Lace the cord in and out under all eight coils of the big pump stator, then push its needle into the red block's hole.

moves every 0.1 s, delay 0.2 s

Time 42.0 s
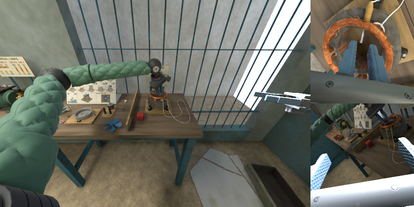C532 R603547339413507549549529582110e662646239 L512592422521595523434531432019e383544368

L505517504
L504511502
L503506500
hold
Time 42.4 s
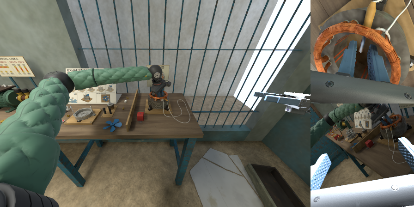C532 R603548339413507549549529582110e662646238 L513599424521595523434531432019e385548369

hold
L500500499500500500481
hold
hold
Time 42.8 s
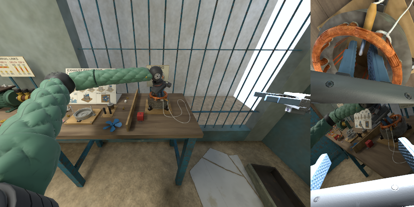C532 R603548339413507549549529582110e662646239 L513600424521595523434531432016e385549369

hold
L501499500
L498497503
L495496506
L490498510
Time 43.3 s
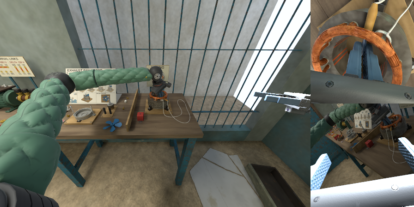C532 R603548339413507549549529582110e662646239 L513600425521595523434531432005e385549369

L487499513e489499494
L487500512500499500500
L489499509500497500500
L491499507500494500500
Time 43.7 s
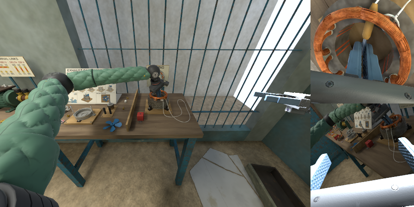C532 R603547339413507549549529582110e662646239 L508599430521595522434531431005e383548368

L493499505500492500500
L495500502500488500500
L497500499501485500500
L499499498501490500500
